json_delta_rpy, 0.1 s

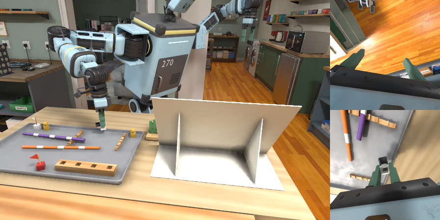R 164 -538 924, 0 0 -100, -90 43 0, 22. L 346 430 1230, 0 0 -100, 0 100 0, 110. Base. Camera 918 -953 1339, -62 67 -40, 73 68 1

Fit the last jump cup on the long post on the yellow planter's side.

{"right": {"position": {"x": 15.9, "y": 7.2, "z": 13.7}, "rotation": {"roll": 0.0, "pitch": -0.1, "yaw": -0.5}, "grip": 0.00}}
